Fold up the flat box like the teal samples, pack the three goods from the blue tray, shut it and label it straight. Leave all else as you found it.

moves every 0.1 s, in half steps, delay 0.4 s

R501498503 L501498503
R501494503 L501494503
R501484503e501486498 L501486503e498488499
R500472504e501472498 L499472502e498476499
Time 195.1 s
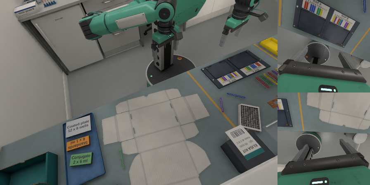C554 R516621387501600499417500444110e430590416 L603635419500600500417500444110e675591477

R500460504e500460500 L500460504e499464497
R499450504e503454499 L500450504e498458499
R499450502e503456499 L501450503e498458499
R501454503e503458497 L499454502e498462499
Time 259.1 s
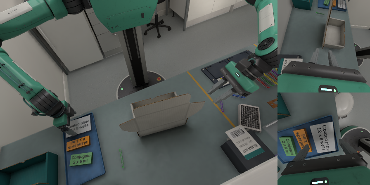C554 R396658322500600501474500596106e332564378 L551621324438577485476500597032e616578420

L501498503
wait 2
R499520497497500501500e512498485 Le496494494
R496540494
R497542497
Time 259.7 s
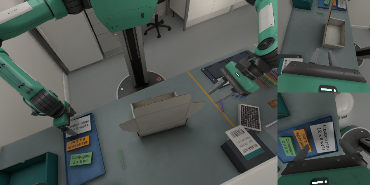C554 R397658322500600501474500596106e332564378 L551621323438577484476500597032e616578420

R498530499
R500518500
R499514502500500500497
R502510501 L501498503
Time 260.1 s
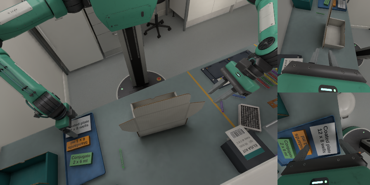C554 R396664321500600500474500596106e334565376 L551621323438577485476500597032e616577420

R501506498
R501506496502500501497
R501506496
R500508500502500501497
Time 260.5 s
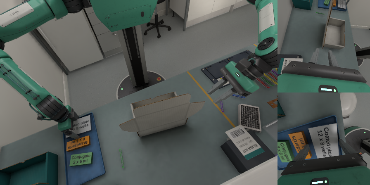C554 R396667320500600499474501597103e335566375 L551621324438577484476500597032e616577420

R499510504
R498514506
R498518506504500501497
R496520509
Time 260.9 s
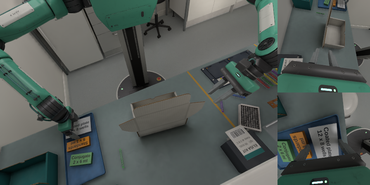C554 R397667319500600498474502596097e335566374 L551621323438577484476500597032e616577420

R497520514508500501497
hold
R496518509508500501497
hold
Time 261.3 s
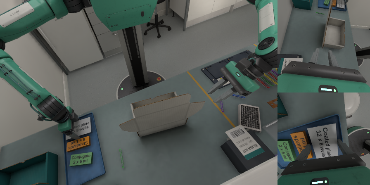C554 R397667318500600496474504596094e335567374 L551621324438577484476500597032e616577420

R499498504502500501497
L500496504500500500500
hold
hold
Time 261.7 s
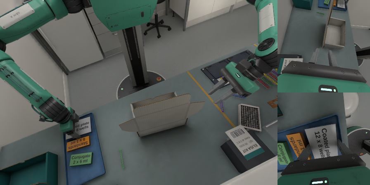C554 R396670319500600499474501596088e335568374 L551621323438577485476500597032e616577420

hold
hold
hold
R499496504
hold
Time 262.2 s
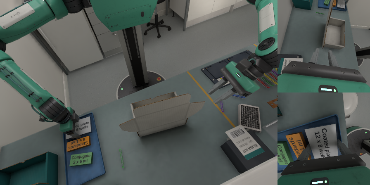C554 R396670320500600499474501596088e335568374 L551621323438577485476500597032e616577420

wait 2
R501484503
R501470503
R501454503
R504444501e494478504
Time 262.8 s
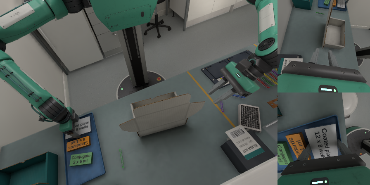C554 R396670320500600499474501596088e335567374 L551621323438577485476500597032e616577420

R520428504e500474500
R541418505500502500500e511472489
R565428509e522476477
R582448509e540482460
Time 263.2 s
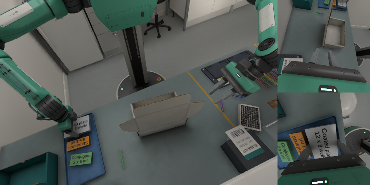C554 R396663320500600499474501596088e333565376 L551621323438577485476500597032e616577420

R597474511e556488447
R608488511502500501500
R611496514
R609498513500502500500
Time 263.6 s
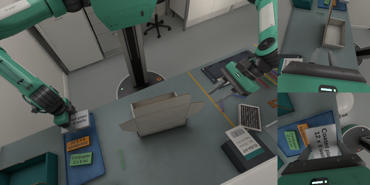C554 R406649321500600499475501597088e337559373 L551621323438577485476500597032e616577420

R609498513e585500443
R610498511e588498447
R610496511e595502450
R608496511e595506456
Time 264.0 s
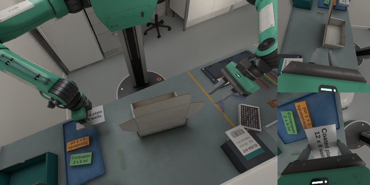C554 R425647323499600500475500597088e347559363 L551621323438577485476500597032e616577420

R608496511e597506461
R608496511500502500500e595508467
R608494509e600510471
R608496511e602510476
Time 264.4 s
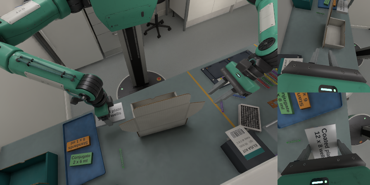C554 R451647325499600500475500597088e370559350 L551621323438577485476500597032e616577420

R606500510e602510482
R601506510e595516488
R589524509e589526492
R569546510
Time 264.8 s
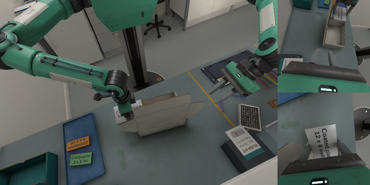C554 R474646327499600500476500597088e390560344 L551621323438577485476500597032e616577420

R550574509499502497500 L497498503
R534588507499502497500
R515578506
R503554503e517532505
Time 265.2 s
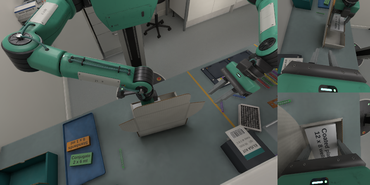C554 R494650329499600500476499597088e409565342 L551621323438577485476500597032e616577420

R497532501
R497520501
R497508501
R497500501500500500511
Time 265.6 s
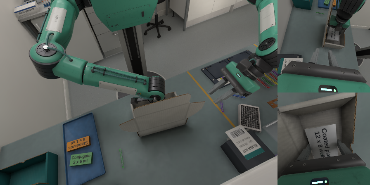C554 R501666330499600500477500597088e415575343 L551621323438577485476500597032e616577420

hold
hold
hold
hold
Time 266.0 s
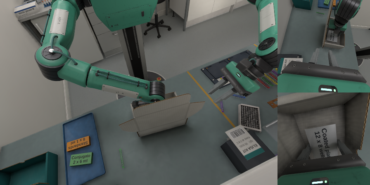C554 R500670330500600500477500597088e416576344 L551621323438577485476500597032e616577420

hold
hold
hold
R496498500
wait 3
R497474501
R496448500
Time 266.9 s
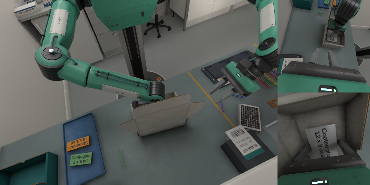C554 R500670330499600500477500597099e416576344 L551621323438577485476500597032e616577420

R487420499e481454494
R475408499500502500500e470446494
R454414497500504500500e452446496
R435438496500504500500
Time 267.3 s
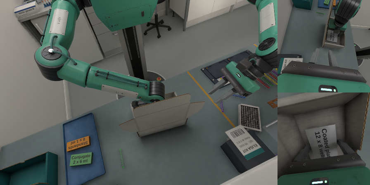C554 R500667329500600500477500597099e415573343 L551621323438577485476500597032e616577420

R410464494500504500500
R395484495
R386496495502504501500e402492515
R386498495e401490521
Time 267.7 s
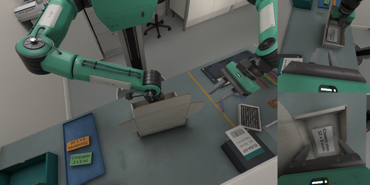C554 R494650329500600500479500598099e404562343 L551621323437577485476500597032e616577420

R386498494500504500500e403490526
R386500494500504500500
R391496487500504500500
R395498478500504500497
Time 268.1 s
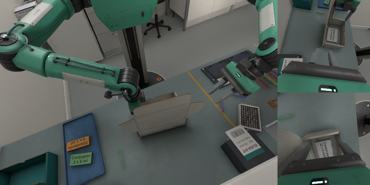C554 R472647327500600500481500598099e383559346 L551621323438577485476500597032e616577420

R407500459e444502527
R416504441501504503497e465500518
R425504423e478504513
R430504416500504500497e489508506
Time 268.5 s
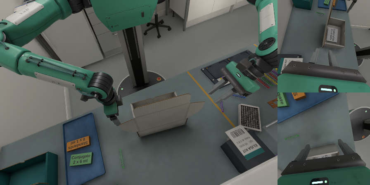C554 R449647325500600500484500599099e363559353 L551621323438577485476500597032e616577420

R432502411
R431502412497504501497
R429512414
R431518412499504502497
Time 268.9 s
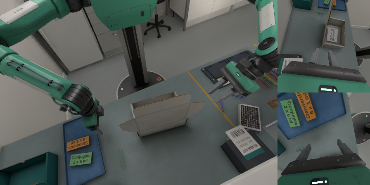C554 R432648311500600501486499599089e357560357 L551621323438577485476500597032e616577420

R440536423
R452548438498504499497e533530481
R471536465e525522486
R490512487497500501497
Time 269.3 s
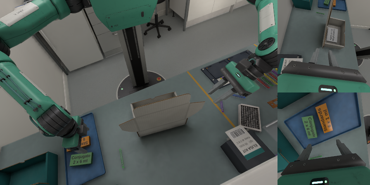C554 R418650293500600500488500599083e357563356 L551621323438577485476500597032e616577420

hold
R500496504500500500497
hold
R499500502500500500497
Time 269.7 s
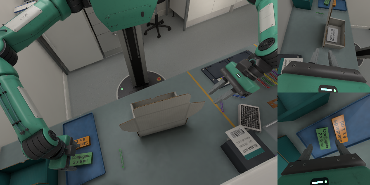C554 R409657281500600501491499600077e361567354 L551621323438577485476500597032e616577420

R501500503
R501498503500500500497
R503496503
R503498503
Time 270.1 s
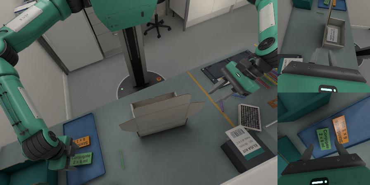C554 R409657281500600501491499600071e361567354 L551621323438577485476500597032e616577420

R503498503
hold
hold
R499498502498500499497
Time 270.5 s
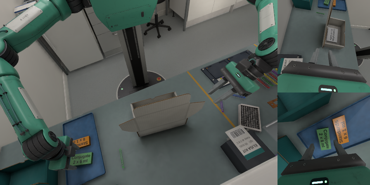C554 R410657282500600501490499600069e361567354 L551621323438577485476500597032e616577420

R499510504
R496530505
R496540505499502502500
R499534504
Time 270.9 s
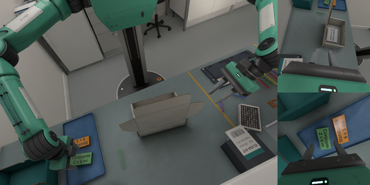C554 R410657282500600500490500600065e361568354 L551621323438577485476500597032e616577420

R501526503
R499522502
R499520502
R499516502
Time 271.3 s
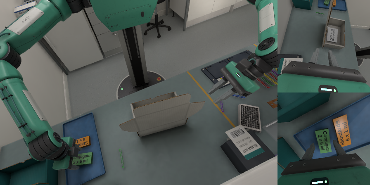C554 R410664282499600500491500600066e362571354 L551621323438577485476500597032e616577420

R499510502498500499497
R499502502
R499500504500500500497
hold
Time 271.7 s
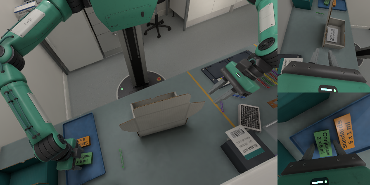C554 R410669282499600500491500600066e363574354 L551621323438577485476500597032e616577420

R499498502500500500497
hold
R499496502500500500497
hold
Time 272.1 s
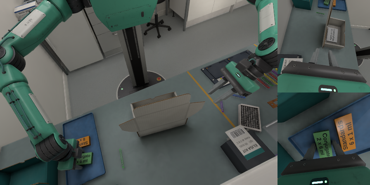C554 R410670282499600500491500600060e363574354 L551621323438577485476500597032e616577420

R501498503500500500497
hold
R499498502500500500497
hold
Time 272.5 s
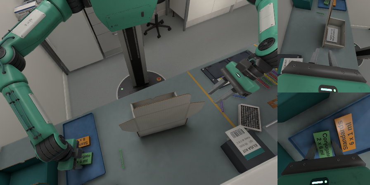C554 R409670282499600500491500600054e363574354 L551621323438577485476500597032e616577420

R499498502500500500497
R499490502
R501478503
R501464503e497482501
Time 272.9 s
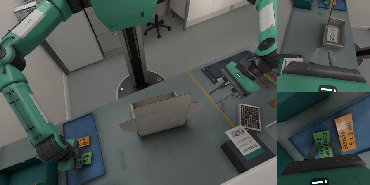C554 R410670282499600500491500600048e363574354 L551621323438577485476500597032e616577420

R500450504e496474500
R507436509e493466502
R522420521500498500500e487462506
R538422539500496500500e487462506
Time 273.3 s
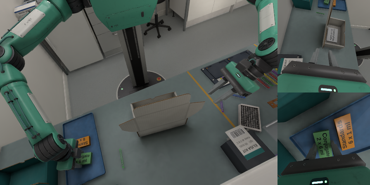C554 R410667282499600500491500600047e363573354 L551621323438577485476500597032e616577420

R550438552500496500500e491468505
R563464564501496498500e503476499
R573484572501496498500
R577494576
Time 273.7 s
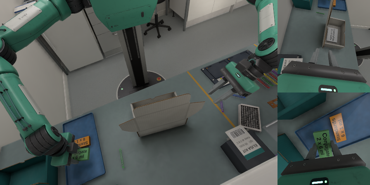C554 R414652286499600499490501599047e359564356 L551621323438577485476500597032e616577420

R577498578502496501500
R577498576
R581498573501496498500e535498482
R584498566501496498500e546494477
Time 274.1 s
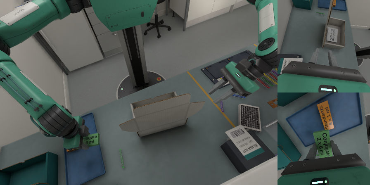C554 R428647300500600499487501599047e359560356 L551621323438577485476500597032e616577420

R589496553500496500500e560496472
R596496540500496500500e575500469
R601498532
R604494526501496498500
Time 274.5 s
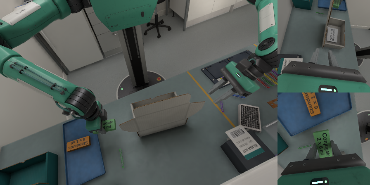C554 R442647313500600499485501599047e363560354 L551621323438577485476500597032e616577420

R604494526
R604496526500496500500e597506478
R604498526500496500500e602504482
R600504525500496500500
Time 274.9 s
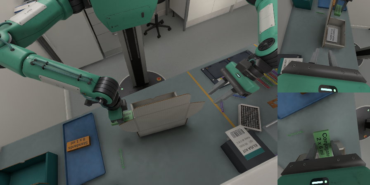C554 R465647321500600500482500598047e381559347 L551621323438577485476500597032e616577420

R590518523501496498500
R574540519499496497500
R554566515
R532574511500498500500e548546504
